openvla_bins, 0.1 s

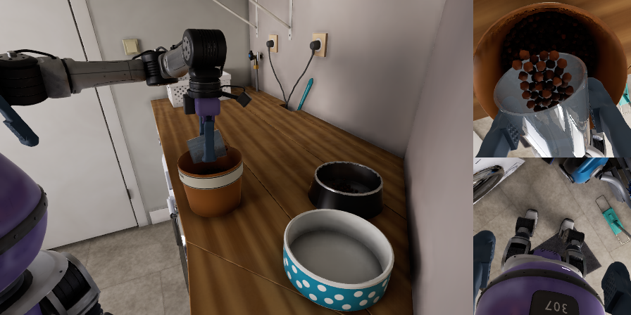R -313 -3 314, 6 89 46, -51 43 -75, 100. L -68 -21 594, -3 90 44, 26 43 -87, 56. Camera 398, -6 -89 -46

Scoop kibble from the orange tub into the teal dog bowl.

128 128 128 128 128 128 255 128 129 129 133 137 110 128
